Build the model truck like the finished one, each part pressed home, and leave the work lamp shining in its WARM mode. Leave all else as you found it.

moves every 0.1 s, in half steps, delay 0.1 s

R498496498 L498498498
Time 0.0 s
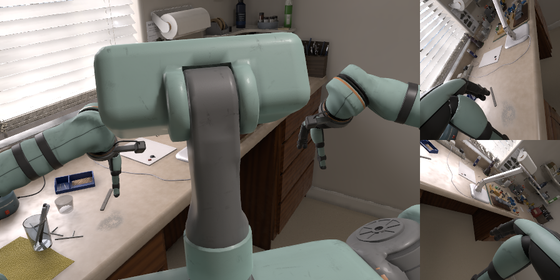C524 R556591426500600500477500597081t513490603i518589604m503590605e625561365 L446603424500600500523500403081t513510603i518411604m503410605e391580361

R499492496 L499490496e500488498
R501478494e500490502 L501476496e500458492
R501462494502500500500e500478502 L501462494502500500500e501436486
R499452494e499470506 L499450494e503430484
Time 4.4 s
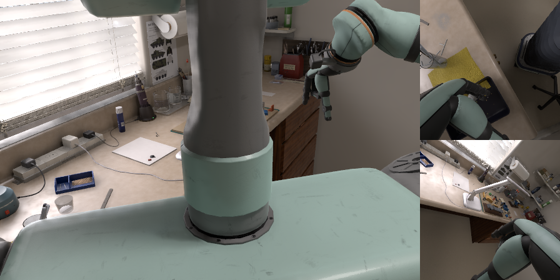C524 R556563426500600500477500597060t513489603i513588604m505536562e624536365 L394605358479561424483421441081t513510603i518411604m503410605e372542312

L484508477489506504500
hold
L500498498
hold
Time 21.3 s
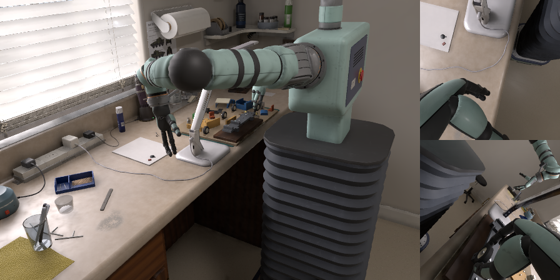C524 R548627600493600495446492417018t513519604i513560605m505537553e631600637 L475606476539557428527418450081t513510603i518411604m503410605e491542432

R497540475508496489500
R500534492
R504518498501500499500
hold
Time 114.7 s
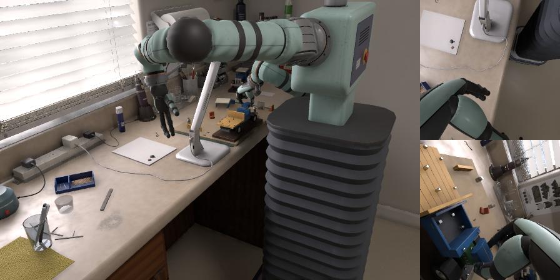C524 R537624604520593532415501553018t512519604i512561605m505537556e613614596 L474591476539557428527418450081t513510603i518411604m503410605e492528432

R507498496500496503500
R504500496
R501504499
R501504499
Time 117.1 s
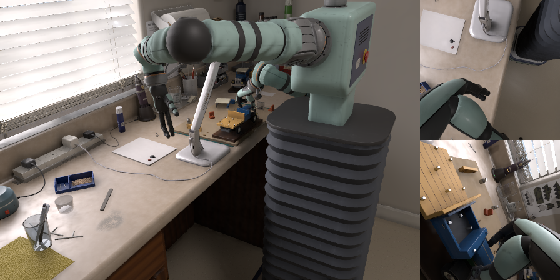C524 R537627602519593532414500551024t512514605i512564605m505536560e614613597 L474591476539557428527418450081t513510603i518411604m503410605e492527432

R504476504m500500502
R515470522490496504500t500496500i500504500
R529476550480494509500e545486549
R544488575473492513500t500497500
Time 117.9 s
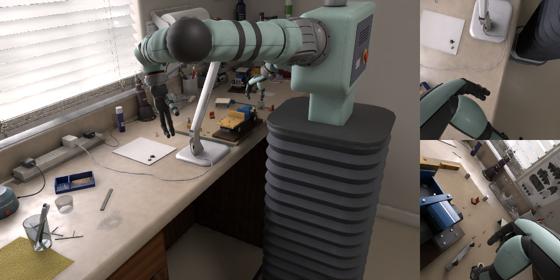C524 R549625624503600502410502544029t512511605i513568605m505536562e637604614 L475591477539557428527418450081t513510603i518411604m503410605e492527432

R541526587473500516500
R531526569482502513500
R519524543489504509500e514496494
R509518520
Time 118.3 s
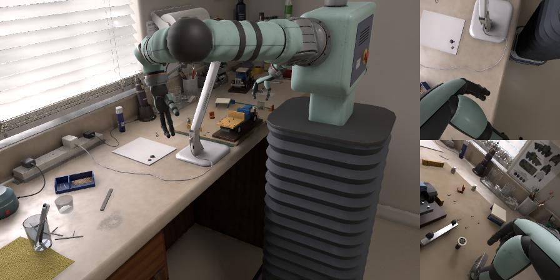C524 R557631641493598484410501544029t512511605i513568605m505536562e651594618 L475591477539557428527418450081t513510603i518411604m503410605e492528432

R503506506
R501498499500500500500
hold
hold
R500512497
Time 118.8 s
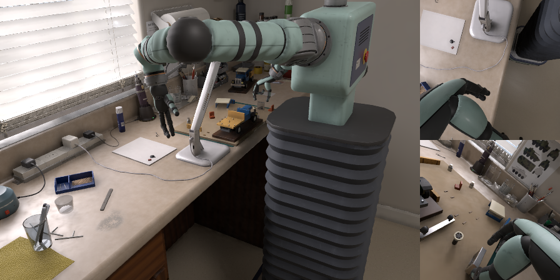C524 R557633643492598483410501545029t512511605i513568605m505536562e651595617 L474591477539557428527418450081t513510603i518411604m503410605e492528432

R500526497
R501520499501500501500
R501510499
hold
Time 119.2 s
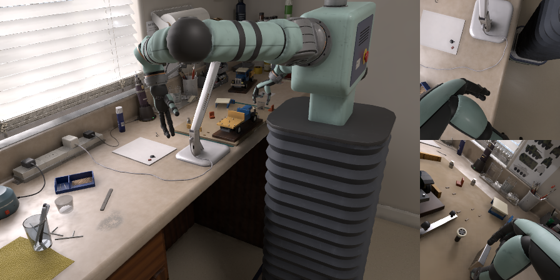C524 R557637642491598483410500544029t512511605i513568605m505536562e651596615 L474591477539557428527418450081t513510603i518411604m503410605e492528432

hold
Rt500504500i500497500
Rt500506500i500492500
Ri500495500
Rt500505500i500495500
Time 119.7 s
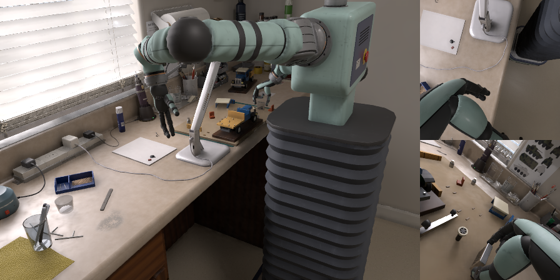C524 R557638642491598483410500544023t513515605i513563605m505536562e651597615 L475591477539557428527418450081t513510603i518411604m503410605e492528432

Rt500504500i500495500
Rt500501500i500499500
Rt500505499i500495499m500500499
Rt501510498i501491498m500500497
R503494500t501512497i501488497
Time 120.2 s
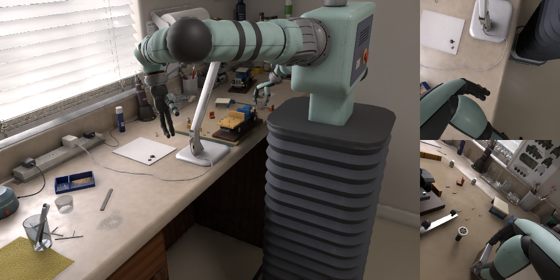C524 R557638642491598483410500544018t513518605i513561605m505536561e651597615 L475591477539557428527418450081t513510603i518411604m503410605e492528432

R503484500m500500497
R501470499t501512497i502487497m500500497
R494454486499500501500
R487446468m500500497
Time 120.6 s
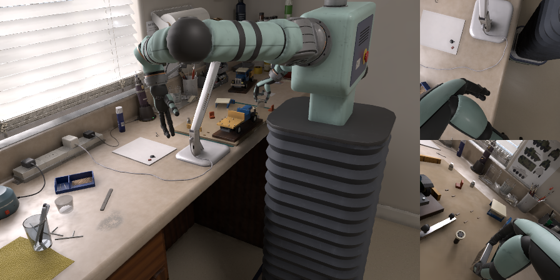C524 R556632641491598483410500545018t513519604i513560605m505537557e651595617 L475591477539557428527418450081t513510603i518411604m503410605e492528432

R475450445499502501500e483508500
R466458426500504500500e469522492
R461470413500508497500m500500498e457532487
R460482412500512497500e447540477
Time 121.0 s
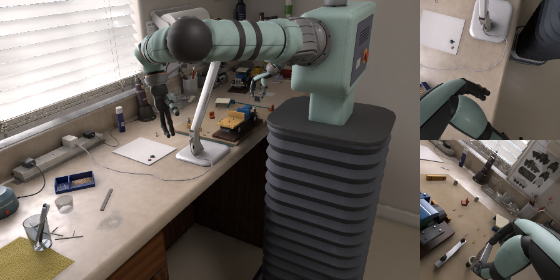C524 R550624629491598483412500547018t513519604i513560605m505537555e648597617 L475591477539557428527418450081t513510603i518411604m503410605e492527432

R463492417500512500500
R469498428499510501500m500501499
R479506450499508501500
R491510472
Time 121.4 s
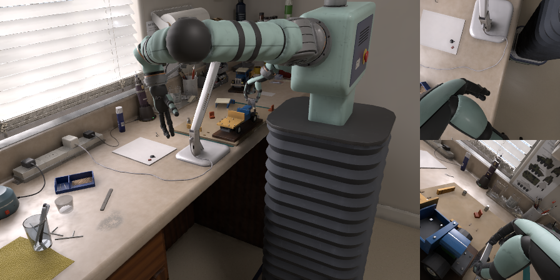C524 R542623612490598484416500554018t513519604i513560605m505537554e637605610 L474591476539557428527418450081t513510603i518411604m503410605e492528432

R498506487500502500500
hold
hold
hold
hold
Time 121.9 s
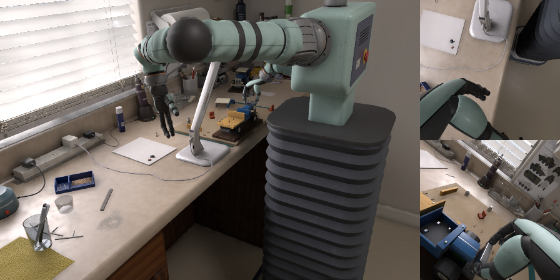C524 R541625609490598484417500556018t513519604i513560605m505538553e635608607 L474591476539557428527418450081t513510603i518411604m503410605e492528432

hold
R504498501
hold
R504498501
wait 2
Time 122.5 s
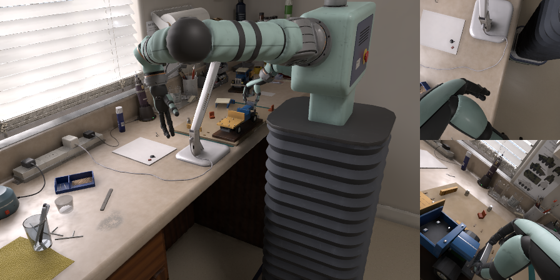C524 R542625609490598484417500556018t513519604i513560605m505538553e635607607 L474591476539557428527418450081t513510603i518411604m503410605e492528432

R499502496500502500500
R496506493503502500500
R496504493
R500504494
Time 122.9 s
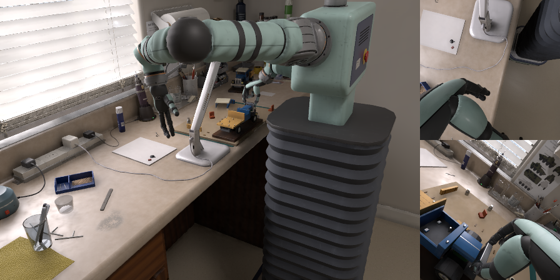C524 R541626609490598485418500557018t513519604i513560605m505538553e635608606 L474591476539557428527418450081t513510603i518411604m503410605e492528432

R503504497
R501504499
R501504499
R503504500
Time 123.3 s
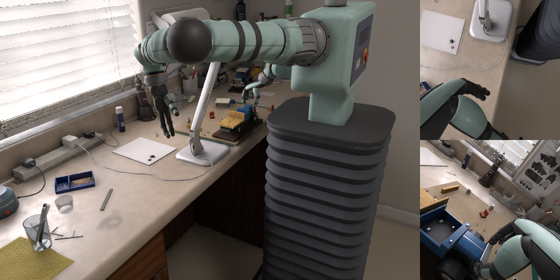C524 R540628608490598485418500557018t513519604i513560605m505538553e635608605 L474591476539557428527418450081t513510603i518411604m503410605e492528432

hold
hold
R503504500t501515496i501484496
R503508500t503525492i503475491
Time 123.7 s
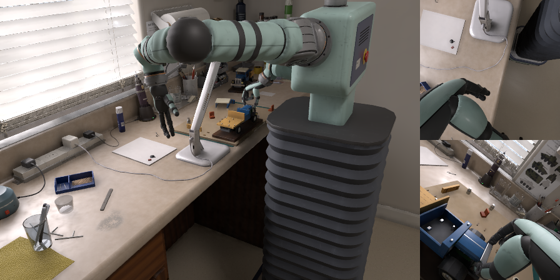C524 R540628608489598485418499557018t513519604i513560605m505538553e635608605 L474591476539557428527418450081t513510603i518411604m503410605e492527432

R503512500t503531488i504469487
R501514501i505469487
Rt503531488
R501512501
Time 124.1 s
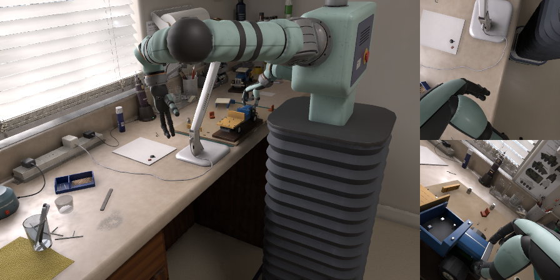C524 R540629608489598486418499557017t513520604i513560605m505538553e635608605 L475591476539557428527418450081t513510603i518411604m503410605e492527432

hold
hold
R503504503
R503496503
R501496501
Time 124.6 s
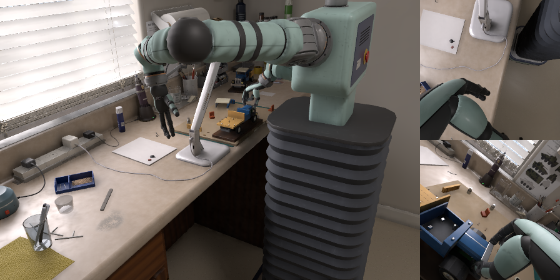C524 R540629608489598486417499556017t513520604i512559605m505538553e635608605 L475591476539557428527418450081t513510603i518411604m503410605e492528432

Rt502524492i504476492
Rt501509498i501492498
Rt501500500i500501500
Rt500499500i499501500
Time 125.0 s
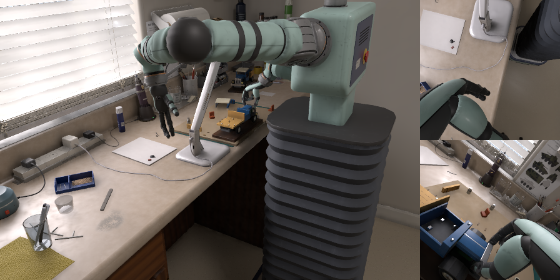C524 R540629608490598485417500556017t513519604i513560605m505538553e635609605 L474591476539557428527418450081t513510603i518411604m503410605e492528432

Rt500499500i500501500
Rt500498500i500502500
Rt500495500i500504500m500500501
Rt500495500i500505500m500499505
Rt500497500i500502500m500499506
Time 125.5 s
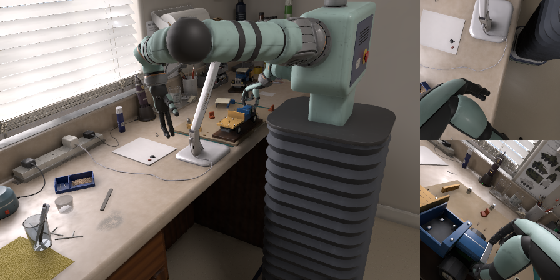C524 R540629608490598485418500557023t513515604i512563605m505538553e635609605 L474591476539557428527418450081t513510603i518411604m503410605e492527432

Rm500499506
R503494500t500501500m500500504
R503480500500498500500m500500503
R503466500500492500500t500497500i500503500
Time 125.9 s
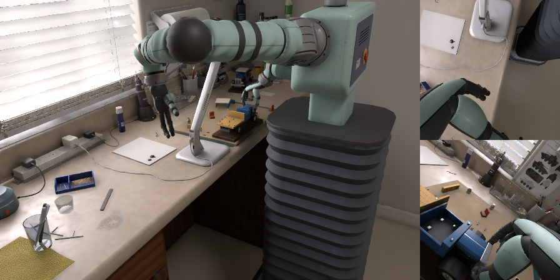C524 R540628608490598485418500557026t513513604i512566605m505536560e635608605 L474591476539557428527418450081t513510603i518411604m503410605e492528432

R506462503501476501500t500491500i500509500
R507464507504460504500t500486500i500514500
R513472510506446506500t500483500i500516500
R517480511507436507500t500485499i501514499
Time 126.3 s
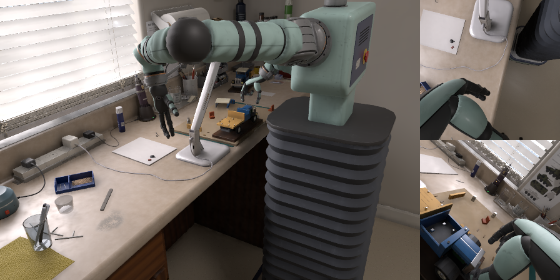C524 R541621608491599486409498541038t513505605i512574605m505536562e636605613 L474591476539557428527418450081t513510603i518411604m503410605e492528432

R517486511507432507500
R517490511506432508500e522450546
R517496511504434510500i500501500e516460535
R517500511504434510500e505464532
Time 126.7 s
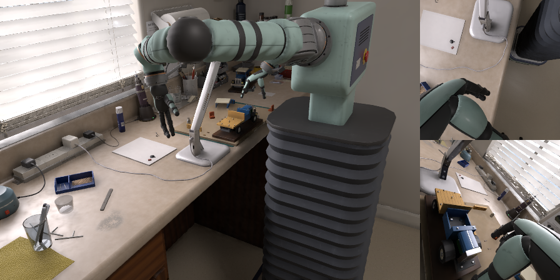C524 R544618611493599487401492492059t513491604i513588604m505536562e641593625 L475591477539557428527418450081t513510603i518411604m503410605e492527432

R516500510504432510500e494472530
R516502510504432510500e482480524
R516506510503432508500e474486522
R513508510502432507500e464488521
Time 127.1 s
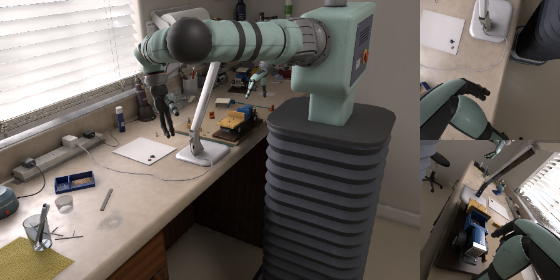C524 R548620614492599487423486438059t513491604i513588604m505536562e639586633 L474591477539557428527418450081t513510603i518411604m503410605e492528432

R510508510502432507500e455490521
R509510508502432507500e448492519
R506512508501434504500
R504512507503432503500
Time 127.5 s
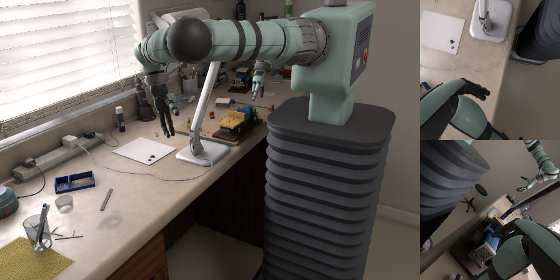C524 R550622616494599484459483410059t513491604i513588604m505536562e631584636 L475591477539557428527418450081t513510603i518411604m503410605e492527432

R500514508504432504500
R499516510506434503500
R495516509509432503500
R492518509509432503500
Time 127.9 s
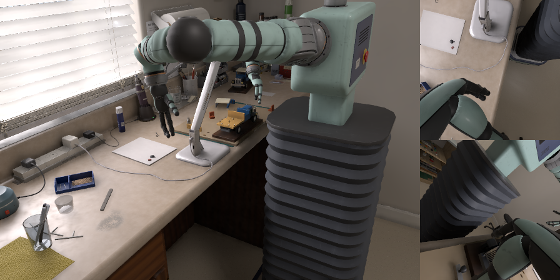C524 R550626618500599485516486402059t513491604i513588604m505536562e612581640 L474591477539557428527418450081t513510603i518411604m503410605e492527432

R489518509510434504500
R487518507511434505500
R485518507513434504500
R482518507511440505500e445490491
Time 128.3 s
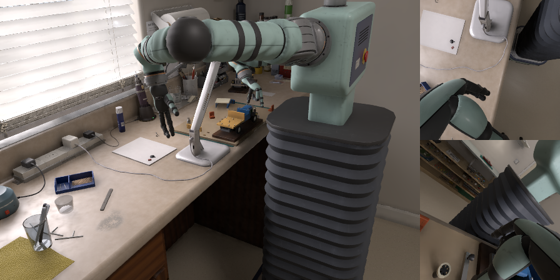C524 R547631621502600493563493423059t513491604i513588604m505536562e598578639 L474591477539557428527418450081t513510603i518411604m503410605e492527432

R487518504509456505500e463492492
R494516503507474504500e479496496
R499508501e490498499
R503502500501498501500
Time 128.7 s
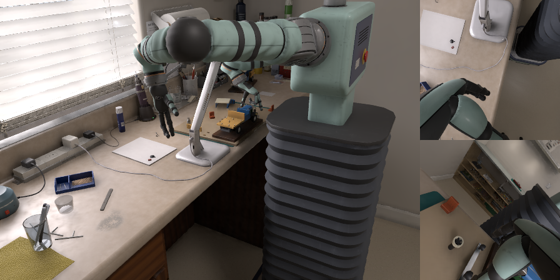C524 R544635622500600499583499444059t513491604i513588604m505536562e593577638 L474591476539557428527418450081t513510603i518411604m503410605e492527432

hold
hold
R501510499
R501522499
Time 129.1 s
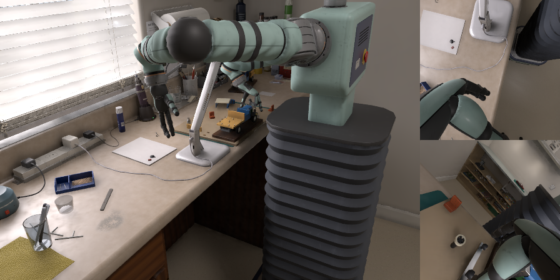C524 R544636622500600500583500444059t513491604i513588604m505536562e593577638 L475591476539557428527418450081t513510603i518411604m503410605e492528432

R503526500
R503526500
R501518499
R503510500t500506501i500498501
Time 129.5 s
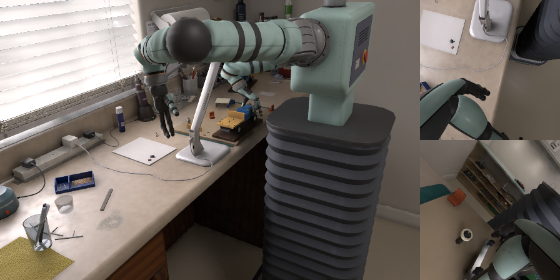C524 R544642622500600500583500444059t513491604i513588604m505536562e592581635 L474591476539557428527418450081t513510603i518411604m503410605e492528432

Rt500508501i500495501
Rt500507501
Rt500504500i500494500
Rt500502501i500497501
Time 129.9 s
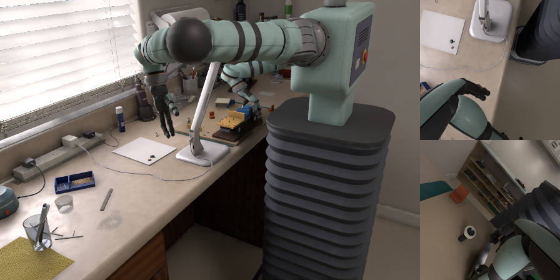C524 R544643622500600500583500444051t513497604i513584605m505536562e592582635 L474591476539557428527418450081t513510603i518411604m503410605e492528432

Rt500507501i500493502m500500499
Rt500512501i500489502m500500497
Rt500512501
R503496500m500500497
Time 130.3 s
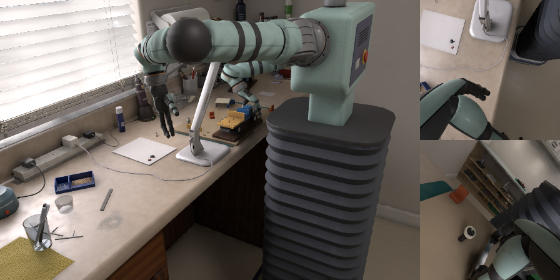C524 R544643622500600500583500444049t513498605i513582606m505536561e592582635 L474591476539557428527418450081t513510603i518411604m503410605e492528432

R503486500500504500500m500500497
R503476500499514499500
R503470503496534499500m500500497
R504468504496552499500
